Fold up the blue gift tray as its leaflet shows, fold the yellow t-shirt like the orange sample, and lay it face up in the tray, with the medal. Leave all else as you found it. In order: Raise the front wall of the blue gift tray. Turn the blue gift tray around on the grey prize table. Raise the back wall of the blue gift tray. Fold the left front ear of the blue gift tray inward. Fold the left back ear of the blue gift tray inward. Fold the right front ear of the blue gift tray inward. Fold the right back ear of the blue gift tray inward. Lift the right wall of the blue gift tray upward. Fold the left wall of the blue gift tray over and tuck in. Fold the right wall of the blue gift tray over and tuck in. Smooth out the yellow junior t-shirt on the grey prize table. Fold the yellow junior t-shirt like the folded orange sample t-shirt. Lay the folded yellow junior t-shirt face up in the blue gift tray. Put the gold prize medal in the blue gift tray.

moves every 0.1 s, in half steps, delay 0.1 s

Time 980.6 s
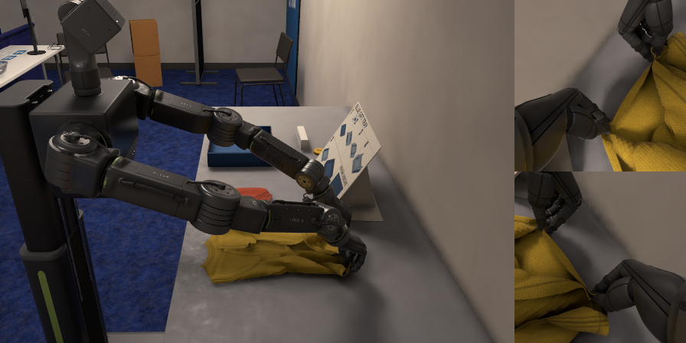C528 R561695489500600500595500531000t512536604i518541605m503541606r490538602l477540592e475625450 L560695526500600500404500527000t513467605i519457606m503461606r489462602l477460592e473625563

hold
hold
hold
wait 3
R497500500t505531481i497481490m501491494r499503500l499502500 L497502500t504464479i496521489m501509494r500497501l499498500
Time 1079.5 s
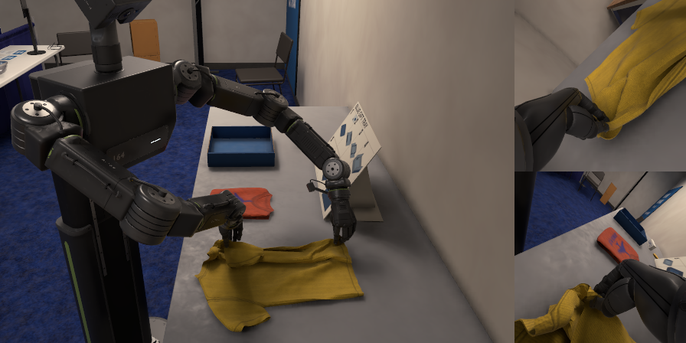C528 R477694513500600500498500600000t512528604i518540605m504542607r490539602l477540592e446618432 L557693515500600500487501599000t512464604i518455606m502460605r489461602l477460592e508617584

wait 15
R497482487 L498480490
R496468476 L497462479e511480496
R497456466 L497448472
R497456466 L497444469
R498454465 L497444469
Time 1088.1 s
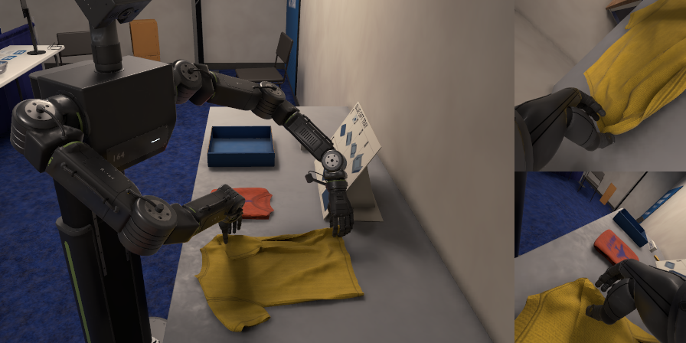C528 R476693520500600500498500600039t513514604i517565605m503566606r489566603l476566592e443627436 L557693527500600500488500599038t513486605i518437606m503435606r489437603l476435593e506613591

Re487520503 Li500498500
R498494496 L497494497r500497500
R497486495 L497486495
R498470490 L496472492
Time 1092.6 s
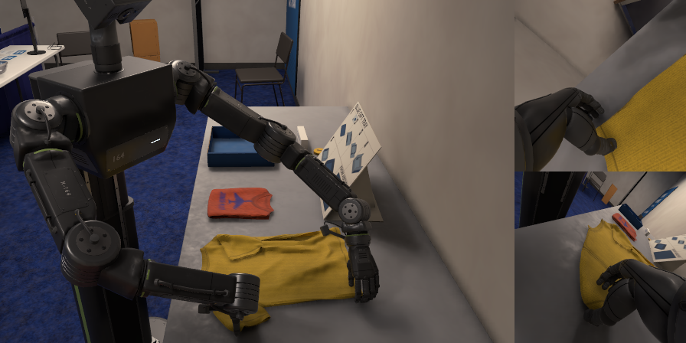C528 R487697440499600500498500600045t513511604i518568605m503568605r489568602l477570592e423624410 L561697465500600500487500599045t513489604i518433606m504432605r490432602l476430592e510625536

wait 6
L497496503
hold
hold
hold
R497500500 L496498502
R497504500 L496500502
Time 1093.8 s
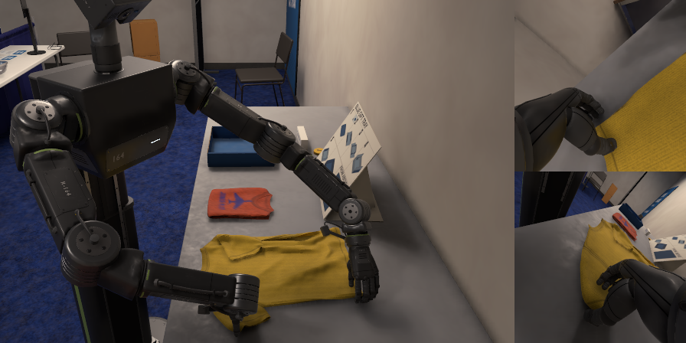C528 R487697440500600500498500600045t513511604i518568605m503568605r489568602l477570592e423625411 L561697465500600500487500599045t513489604i518433606m504432605r490432602l476430592e510625536

R499506502 L496504502
R497506503 L496504502
R497506503 L496506502
R497506500 L496504499
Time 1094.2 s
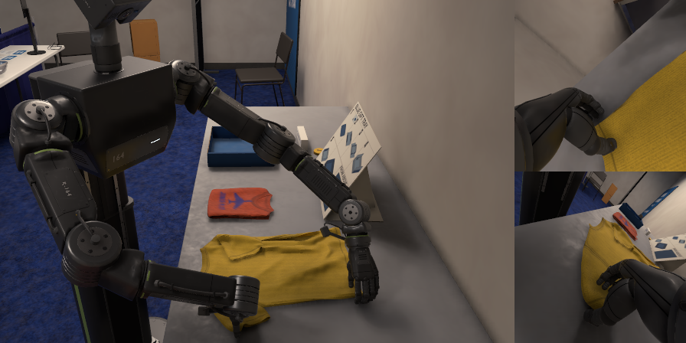C528 R487698440500600500498500600044t513511604i518567605m503567605r489568602l477570592e423625411 L561698465500600500487500599045t513489604i518433606m504432605r490432602l476430592e510626535

R497506500 L496506499
L496506502t500499501
hold
Ri500501501 L497504503
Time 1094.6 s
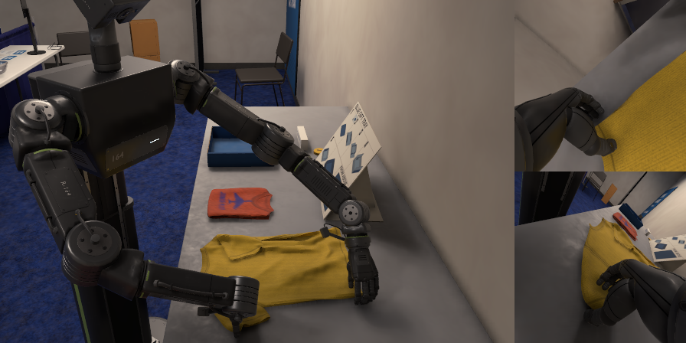C528 R487699440500600501498499600044t513511604i517567605m503567605r489568602l477570592e423625411 L561699465500600500487500599045t512490604i518433606m504432605r490432602l476430592e509626534

Rm501501501
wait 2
Rm500502501 Lt500498500
R500504500t500505500i500495500m500495500r500495500l500495500 L497502503t500495500i500505500m500505500r500505500l501505500
R500500500 L497500503
Rt500505500i500495500m500495500r500495500l500496500 L497498503i500505500m500505500r500505500l500505500
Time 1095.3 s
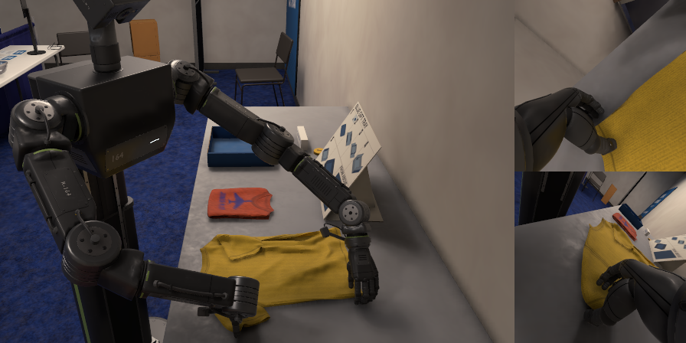C528 R487698440500600501498499600042t513512604i517567606m504567605r489567602l477569592e423625411 L561698465500600500487500599043t512489605i518434606m504433605r490433602l477431592e509625534

R498500499t500504500i500494500m500495500r500495500l500496500 Lt500495500i500506500m500505500r500505500l500504500
Rt500504500i500494500m500495500r500495500l500496500 Lt500495500i500506500m500505500r500505500l500504500
R497502500t500504500i500494500m500495500r500495500l500496500 Lt500495500i500506500m500505500r500505500l500505500
R497504500t500504500i500493500m500495500r500495500l500495500 Lt500494500i500506500m500505500r500506500l500505500
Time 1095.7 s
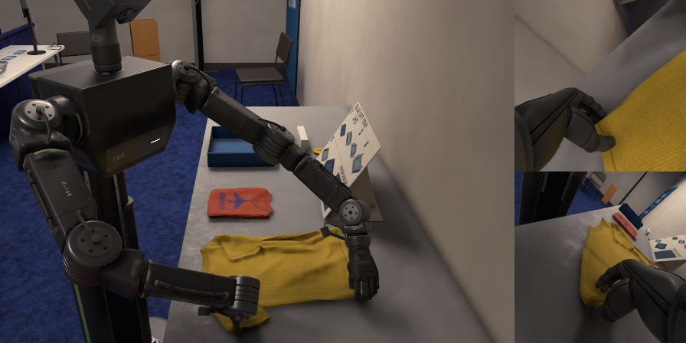C528 R487698440500600501498499600030t513517605i517560606m504560605r489560602l477563592e423625411 L561698465500600500487500599032t512485605i518441606m504440605r490440602l477438592e510625535

Rt500504500i500493500m500495500r500495500l500495500 Lt500494500i500506500m500505500r500506500l500505500
Rt500504500i500493499m500495500r500495500l500495500 L496500499t500494500i500506500m500505500r500506500l500505500
Rt500505500i500493499m500495500r500495500l500495500 L496502499t500493500i500507500m500505500r500506500l500505500
Rt500505500i500494500m500495500r500495500l500495500 Lt500493499i500507499m500505500r500506500l500505500
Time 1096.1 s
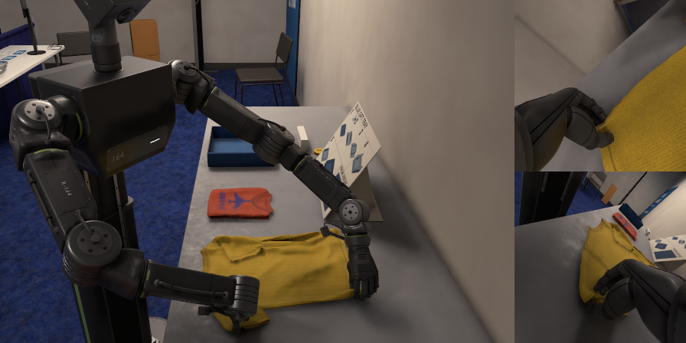C528 R487698440500600501498499600019t513522605i517553606m504554605r489554602l477557592e423625411 L561698466500600500487500599020t512480605i518448606m504446605r490447602l477444592e510626535

R498504499t500505500m500495500r500495500l500495500 L497504500t501493499i500507499m500505500r500506500l500505500
Rt500505500i500495500m500496500r500495500l500495500 Lt501493499i500507499m500505500r500506500l500505500
R498506499t500505500i500494500m500495500r500495500l500495500 Lm500505500r500506500l500506500
Rt500506499i500494499m500495500r500494500l500495500 Lt500495500i500505499m500505500r500506499l500506500
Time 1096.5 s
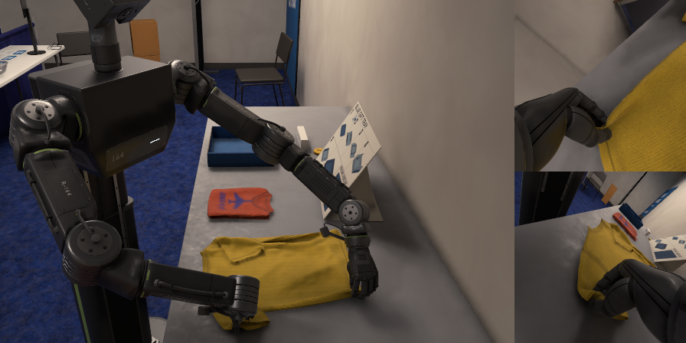C528 R487698440500600500498500600008t513527605i517547606m504548605r489547602l477551592e423625411 L561698465500600500487500599007t512474604i518456605m504452605r490454603l477450592e509626534

Rt500506499i500493498m500495500r500494500l500495500 Lt500495500i500505499m500505500r500506499l500506500
Rt500506500m500495500r500494500l500495500 Lt500494500m500505500l500506500
R498504496t500502500i500499500m500495500l500495500 Lt500499500m500506500r500502500
Rt500502499m500495500l500495500 Lt502482494i499509496m500505497
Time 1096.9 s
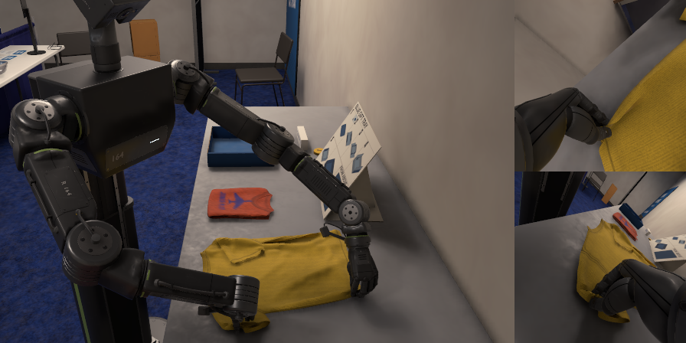C528 R487698440500600500498500600001t513529605i518543605m504543605r489541603l477545592e423625412 L561698465500600500487500599001t512472605i518459605m504458606r490461602l476458592e509626534

Rt502519493i499491497m500496498 L497506503t504468485i497516492m501508495
Rt504533485i498484493m501494496 Lt506458476i496521488m501510493
Rt506543475i498478488m501491494 Lt506459476
hold
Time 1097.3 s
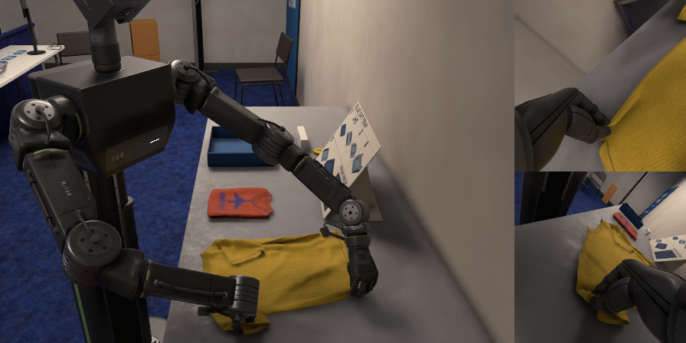C528 R487698440500600500498500600000t513529605i518542605m504541605r489538603l477540592e423625411 L561698465500600500487500599000t512470605i519461605m505460605r490462602l476460592e509626534

Rm500489494 Li496522487
R499504502 Lm501511493
hold
hold
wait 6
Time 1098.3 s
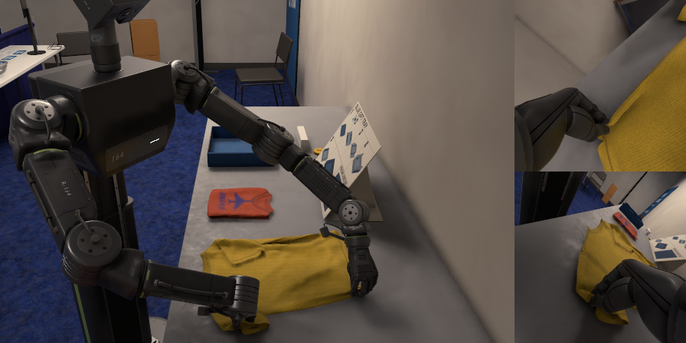C528 R487698440500600500498500600000t513531605i518542606m504541605r489538603l477540592e423625411 L561698465500600500487500599000t512467604i518460605m503459605r490462602l476460592e509626534

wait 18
R498480514 L498484512
R498456527 L497464519
R499434538 L498444527
R495426543 L496436530
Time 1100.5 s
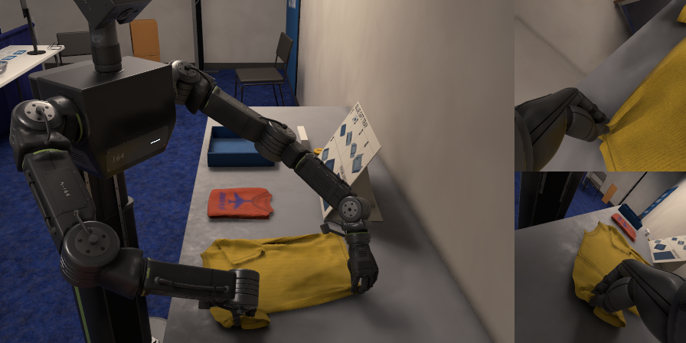C528 R487694442500600500498500600000t513531605i518543606m504541605r489538602l477540592e423624410 L561695467500600500487500599000t512467604i518460605m503459605r490462602l476460592e511625538

R495424543 L494434532
R495428540e503468484 L494436529
R498428540 L495438527i496522487
R497430541 L495440527
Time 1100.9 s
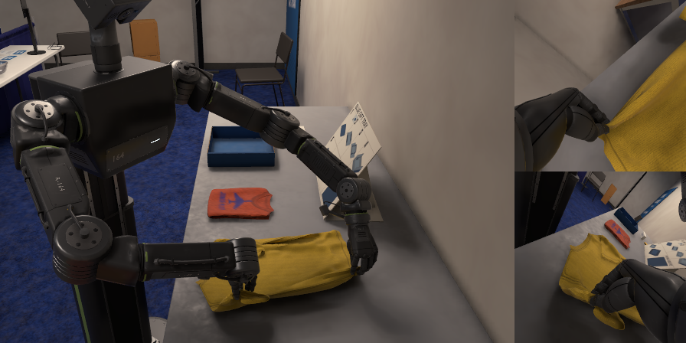C528 R487680450500600500498500600000t513531605i518543606m504541605r489538602l477540592e422618406 L560683473500600500487500599000t512467604i518460605m503459605r490462602l476460592e515620552

R497428541 L497440532
R497428541 L497440534
R497430544500502500500 L496444539e508468540
R497432547 L495446540m502513493
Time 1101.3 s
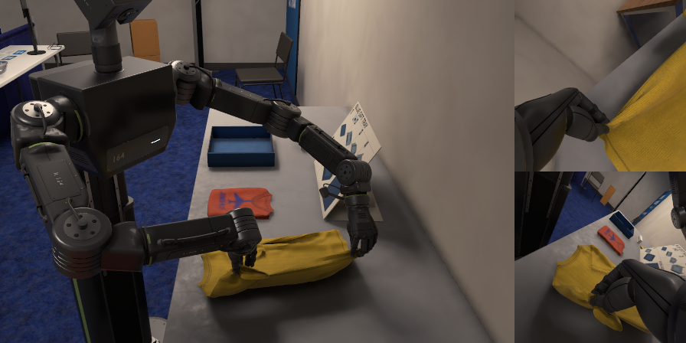C528 R487669457500600500498500600000t513532605i518543606m504541605r489538602l477540592e423614405 L560674477501600500487500599000t511466604i518460605m503459605r490462602l476460592e516616559

R496436551 L497448541
R496438554 L497448541
R497440557 L497448541
R497440557e529472511 L497446541
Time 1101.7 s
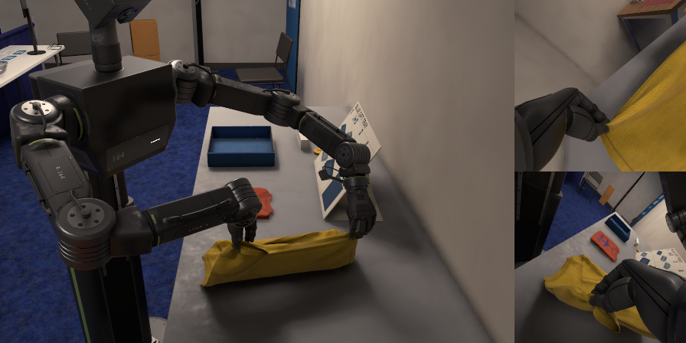C528 R487658466500600499499501600000t513532605i518543606m504541605r489538602l477540592e426610405 L560666485500600500487500599000t512466604i518460605m503459606r490462602l476460592e516611567

R495440559e531470513 L497446541
R497440557 L497446541
R497440557 L497448541
R497440557 L497448541
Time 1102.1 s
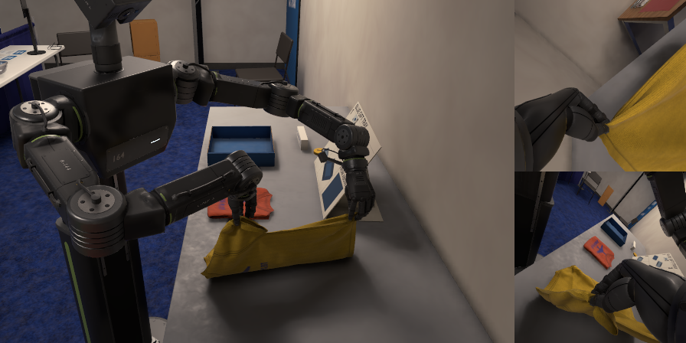C528 R487646477500600499499501600000t513532605i518543606m504541605r489538602l477540592e432604408 L560655493500600500487500599000t512466604i518460605m503459606r490462602l476460592e515606576

R497440557 L497448541
R497442557 L497446541
R495440559 L495446540
R494440557 L495446540
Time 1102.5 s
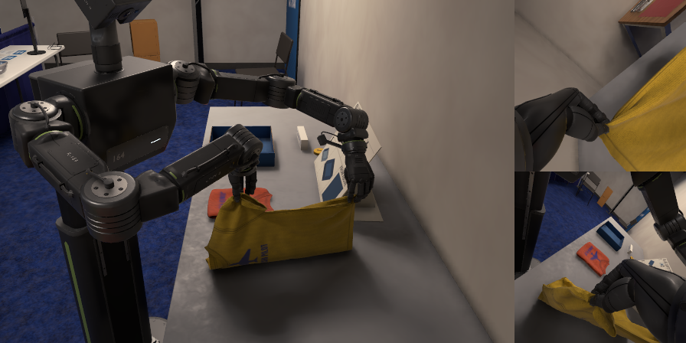C528 R487636487500600499498501600000t513532605i518543606m504541605r489538602l477540592e438599412 L560646500500600500487500599000t511466604i518460605m503459606r490462602l476460592e514602583

R495440556e534464531 L497448541
R497440557e531456528 L497448541
R497440557e533440532 L497448541
R497440557e530440533 L495450543e496492515
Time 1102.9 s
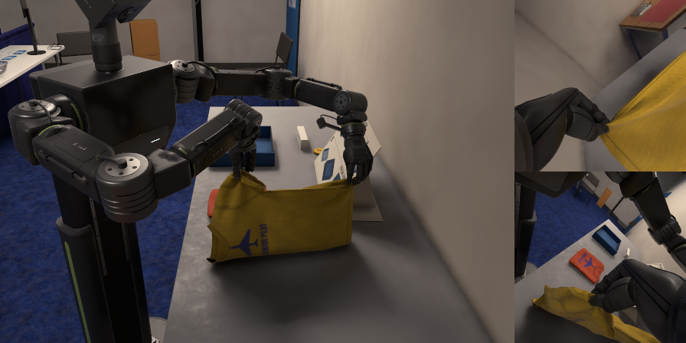C528 R486627496500600500498500600000t513532605i518543606m504541605r489538602l477540592e442594416 L560639507500600500487500599000t511466604i518460605m503459606r490462602l476460592e512599587

R495440556e527446536 L497450544e490474525
R495440556e525456539 L496452546e488476524
R495442556 L496452546e487478525
R497440557 L496450546e486484523
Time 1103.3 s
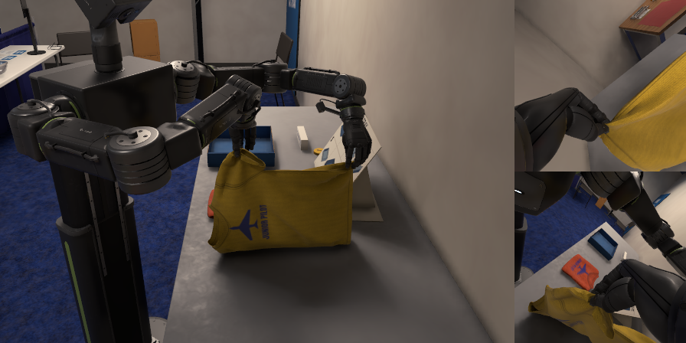C528 R486615507500600499499501600000t513532605i518543606m504541605r489538602l477540592e448582423 L560629515500600500487500599000t511466604i518460605m503459606r490462602l476460592e509594593

R495440559 L496452546e488484521
R495440559e517440548 L496450546e489482519
R495442559e510424550 L496452546
R497440557e503412552 L496450546
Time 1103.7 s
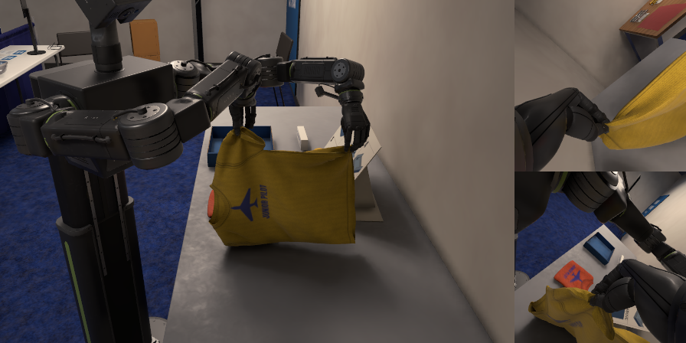C528 R486605518499600499498501600000t513532605i518543606m504541605r489538602l477540592e451572432 L559621524500600500487500599000t511466604i518460605m503459606r490462602l476460592e506591598

R497440557e498414556 L496452546
R497440557e494416560 L496452546
R497442557e492422563 L496452546
R497442557e491438560 L496452546
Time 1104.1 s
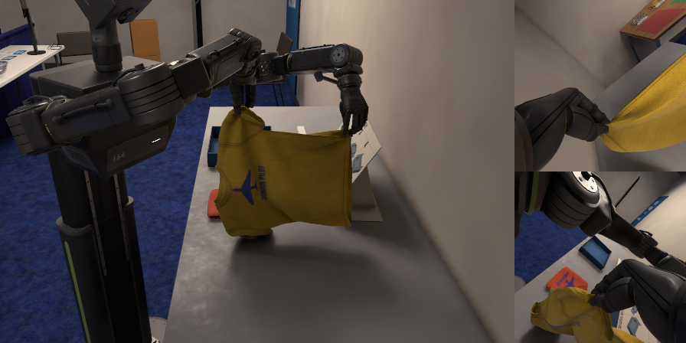C528 R486596527499600499498501600000t513532605i518543606m504541605r489538602l477540592e451560439 L559614531500600500487500599000t511466604i518460605m503459606r490462602l476460592e504589600

R495442556e497456560 L495452543
R495446553e501472558 L495454540e491476511
R495460537e501484543 L497466529e494474508
R496478520
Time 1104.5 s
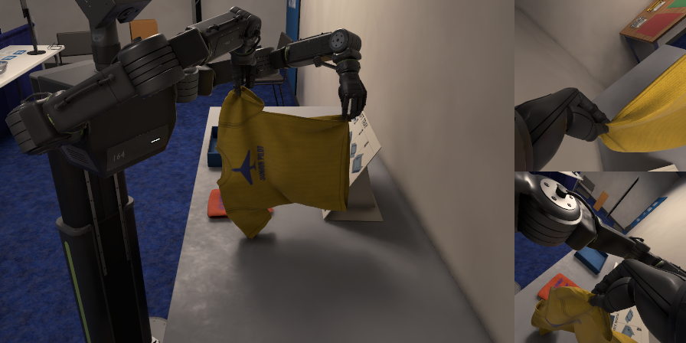C528 R486587536499600499498501600000t513532605i518543606m504541605r489538602l477540592e450551449 L559606538500600500487500599000t511466604i518460605m503458606r490462602l476460592e502587603

L496494505
hold
hold
hold
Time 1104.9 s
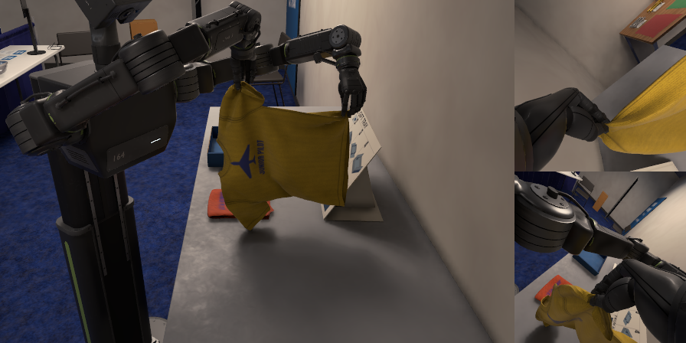C528 R486585538500600500499500600000t513532605i518543606m504541605r489538602l477540592e450550452 L559605539500600500487500599000t511466604i518460605m503458606r490462602l476460592e501584603

hold
hold
L496498499
R494498498
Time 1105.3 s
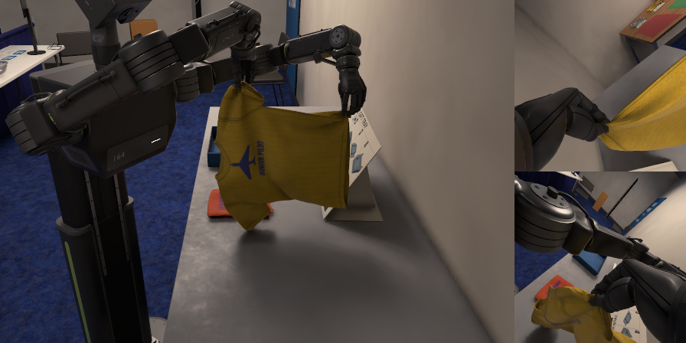C528 R486585538500600500498500600000t513532605i518543606m504541605r489538602l477540592e450550452 L559605540500600500487500599000t511466604i518460605m503458606r490462602l476460592e501584603

hold
L496498499
hold
hold
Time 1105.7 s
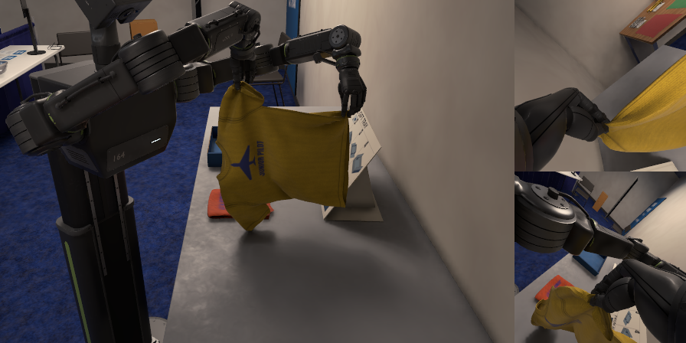C528 R486585538500600500499500600000t513532605i518543606m504541605r489538602l477540592e449550452 L559605540500600500487500599000t511466604i518460605m503458606r490462602l476460592e501584604

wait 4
L496498499
hold
hold
hold
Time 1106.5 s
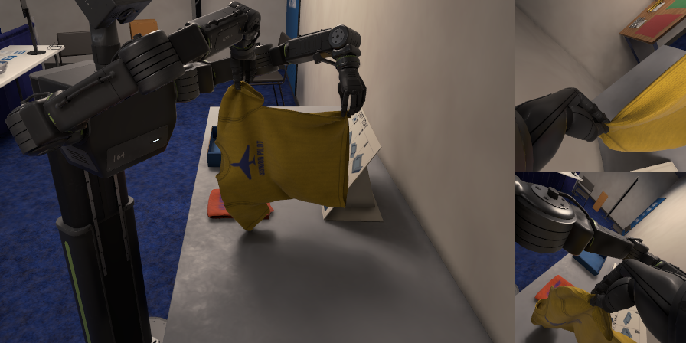C528 R486585538500600500499500600000t513532605i518543606m504541605r489538602l477540592e449550452 L559605540500600500487500599000t511466604i518460605m503458606r490462602l476460592e501584604

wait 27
R494512479 L498512480
R491526461501498498500 L499524460500502500500
R491534445 L499534445
R492536441 L499536439
R493540442e494518454 L499538442
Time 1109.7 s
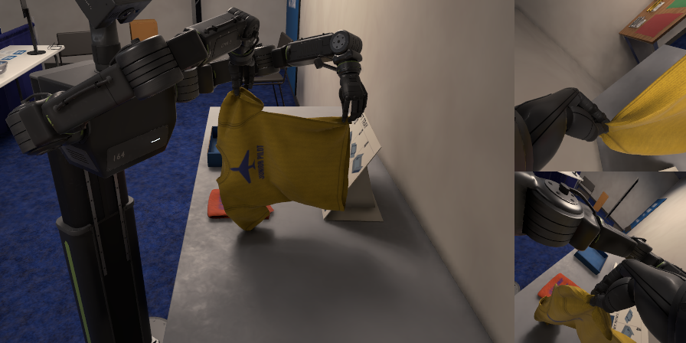C528 R485589533500600500498500600000t513532605i518543606m504541605r489538602l477540592e449552446 L559609535500600500488500599000t511465604i518460605m503458606r490462602l476460592e503585601

R494544448 L498542449
R494546451 L497544451
R497546451 L496546452
R498548449 L497546451
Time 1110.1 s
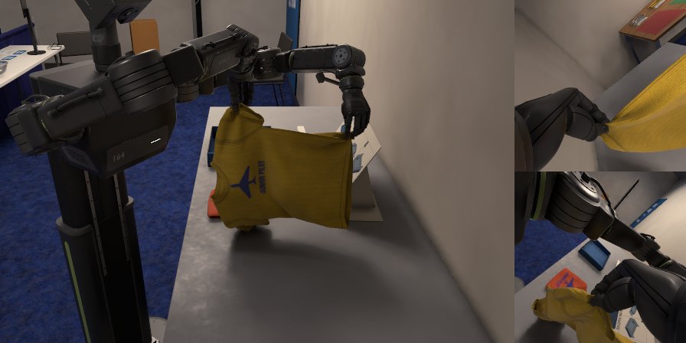C528 R485596523500600501498499600000t513532605i518543606m504541605r489538602l477540592e448555437 L560616525500600500488500599000t511465604i518460605m503458606r490462602l476460592e506586598

R498548449 L498546449
R497546448e491528461 L498546449
R495546449e488522464 L497546451
R497546451 L497546451
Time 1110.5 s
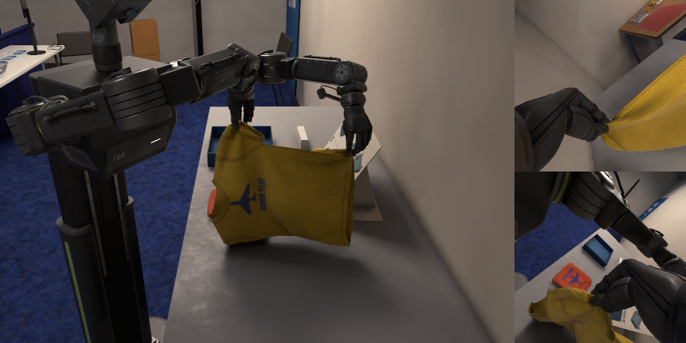C528 R485605515500600501498499600000t513532605i518543606m504541605r489538602l477540592e446560430 L560624516499600500488500599000t511465604i518460605m503458606r490462602l476460592e509588593

R497546451 L497546451
R498546449 L498546449
R498546449 L498546449
R497548451 L497546451
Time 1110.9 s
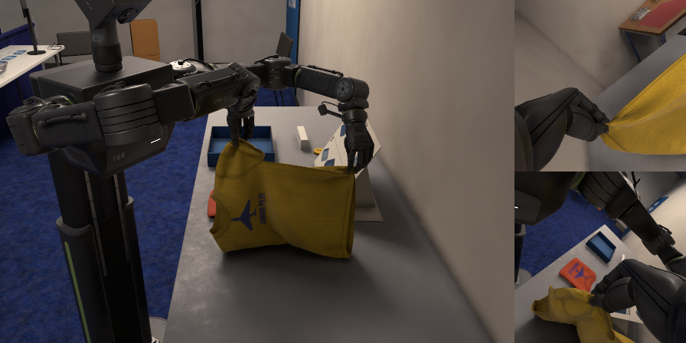C528 R485613506500600501498499600000t513532605i518543606m504541605r489538602l477540592e444565423 L560633507499600500488500599000t511465604i518460605m503458606r490462602l476460592e512591588

R495548449 L497546451e518512460
R497546451 L495544449
R497546451 L497544451
R498548449e483530473 L497544451
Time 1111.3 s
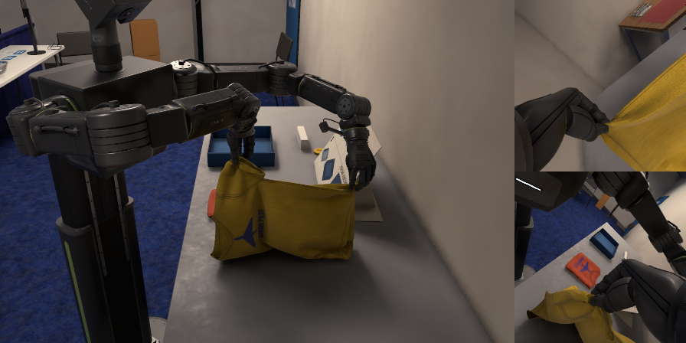C528 R485621497500600501498499600000t513532605i518542606m504541605r489538602l477540592e441571417 L560641499499600500488500599000t511465604i518460605m503458606r490462602l476460592e515593581

R497546451e482526475 L498546449
R497546451e482530475 L498546449
R497546451e484528479 L497546451
R498548449 L497546451
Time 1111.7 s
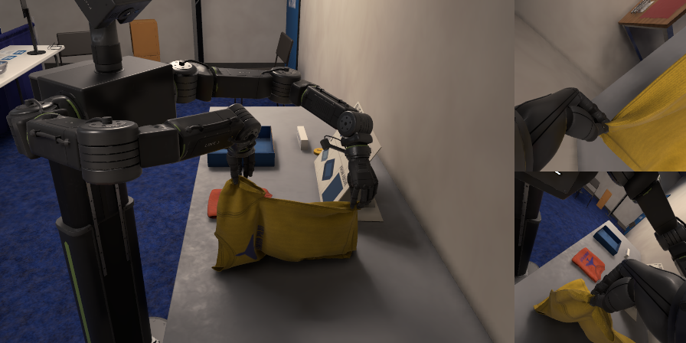C528 R486630489500600501498499600000t513532605i518542606m504541605r489538602l477540592e438576412 L560650490499600500488500599000t511465604i518460605m503458606r490462602l476460592e518597574

R498548449 L497546451
R498546449 L498544449
R497546451 L497546451
R497546451 L495546449
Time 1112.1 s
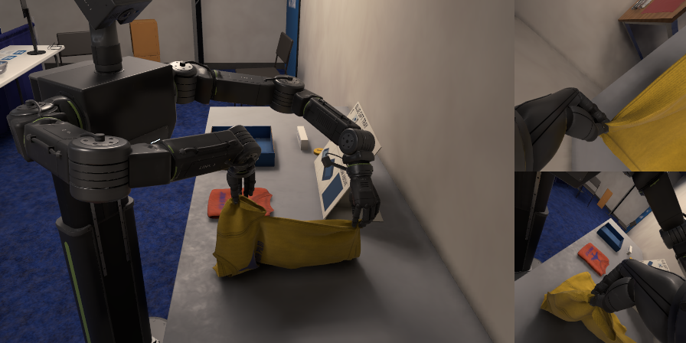C528 R486638480500600501498499600000t513532605i518542606m504541605r489538602l477540592e434581408 L561658481499600500488500599000t511465604i518460605m503458606r490462602l476460592e519601565

R497546451 L497546451
R498548449 L497546451
R498548449e485526487 L498544449e496520436
R497548451 L498544449
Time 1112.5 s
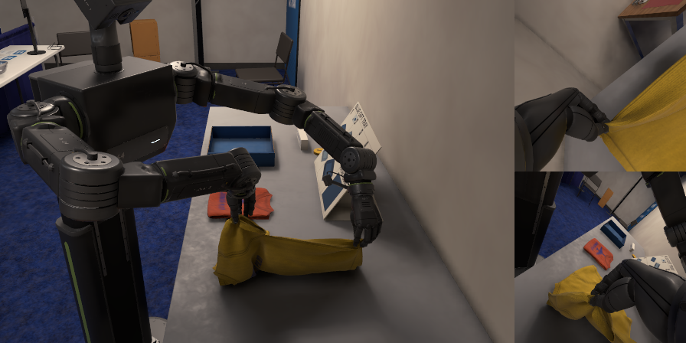C528 R486647471500600500498500600000t513532605i518542606m504541605r489538602l477540592e431587405 L561666473499600500488500599000t511465604i518460605m503458606r490462602l476460592e519606556

R497546451 L497544451
R497546451 L497546451
R498546449 L497546451
R497546451 L497546451
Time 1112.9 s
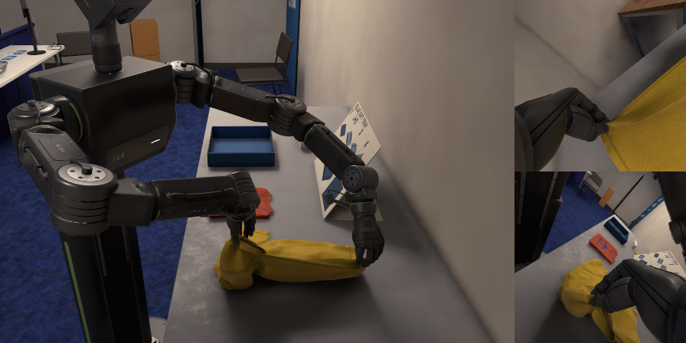C528 R486655462500600501498499600000t513532605i518542606m504541605r489538602l477540592e428592402 L561675464499600500488500599000t511465604i518460605m503458606r490462602l476460592e518610545

R500546450 L498544449
R497546451 L500544450
R497544453 L497544453
R498530467e499514502 L494530469
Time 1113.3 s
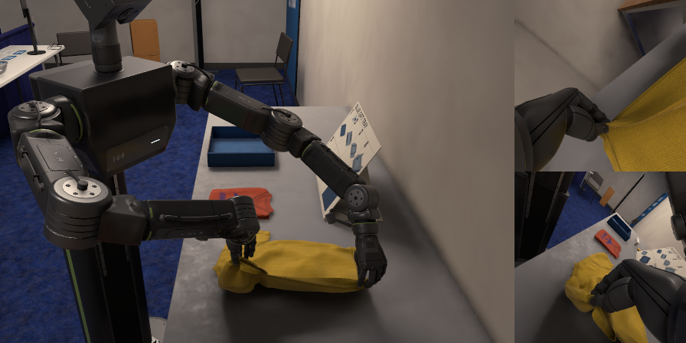C528 R486664453500600501498499600000t513532605i518542606m504541605r489538602l477540592e425597401 L561683455499600500488500599000t511465604i518460605m503458606r490462602l476460592e513615530

R498516483
hold
L496498505
hold
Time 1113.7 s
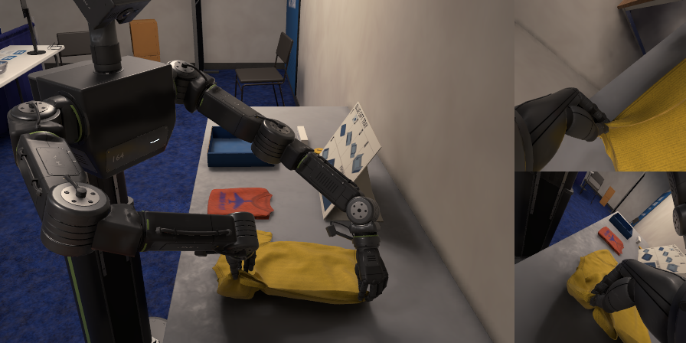C528 R486668449500600501498499600000t513532605i518542606m504541605r489538602l477540592e424599401 L561687450500600500488500599000t511465604i518460605m503458606r490462602l476460592e508617519

hold
hold
hold
hold
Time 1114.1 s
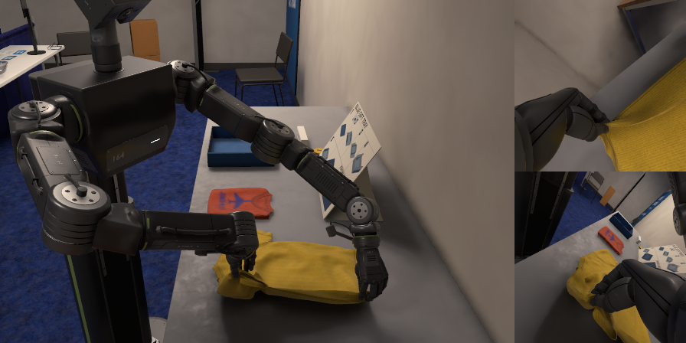C528 R487668449500600500498500600000t513532605i518542606m504541605r489538602l477540592e424599401 L561687450500600500488500599000t511465604i518460605m503458606r490462602l476460592e508617519

R499498504 L495494506
R500498503
R500498503
L493496505
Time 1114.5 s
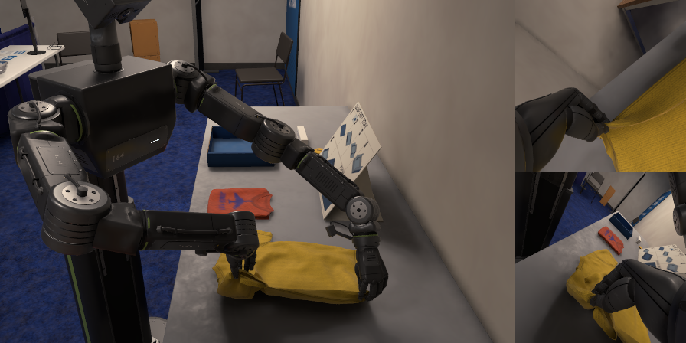C528 R487668449500600500498500600000t513532605i518542606m504541605r489538602l477540592e425599401 L561687451500600500488500599000t511465604i518460605m503458606r490462602l476460592e508617519

hold
hold
hold
hold
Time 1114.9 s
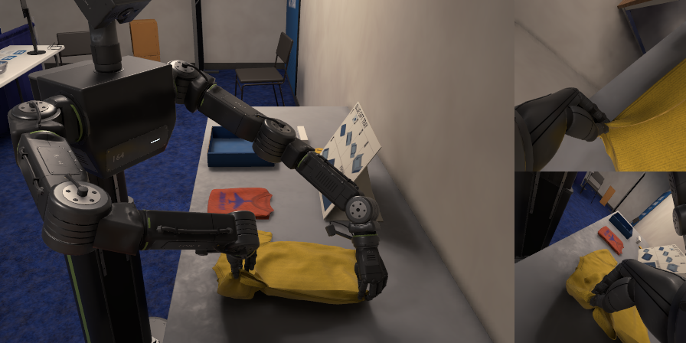C528 R487668449500600500498500600000t512532605i518542605m504541605r489538602l477540592e425599401 L561687451500600500488500599000t511465604i518460605m503458606r490462602l476460592e509617521

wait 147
R494506492 L493498499
R490514484 L490500497
R487520479 L487502494
R486522476 L485504493
R486524476 L485504493
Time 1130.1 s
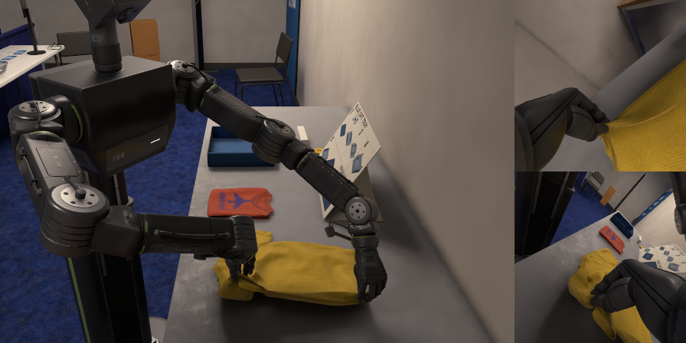C528 R486670447500600500498500600000t512532605i518542605m504541605r489538602l477540592e423600401 L560688450500600500488500599000t511465604i518460605m503458606r490462602l476460592e508617520

R486524476 L484504494
R486524476499500502500 L484502494
R486522476 L484502494
R486522476 L485504493500498500500
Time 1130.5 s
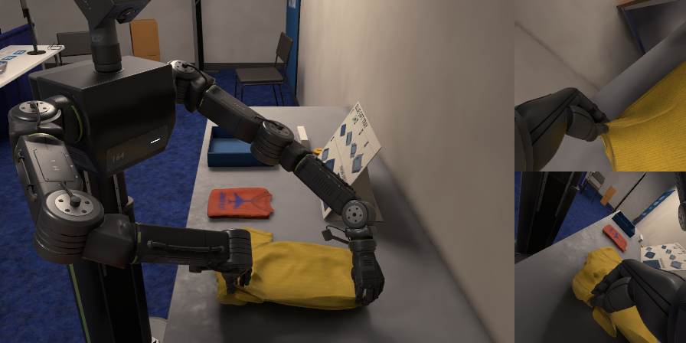C528 R484674443500600500498500600000t512532605i518542605m504541605r489538602l477540592e421603400 L559689448500600500488500599000t511465604i518460605m503458606r490462602l476460592e508618519

R486522476 L485504493
R486524476 L485504493
R486524476 L485504496
R486522476e496508499 L485504496
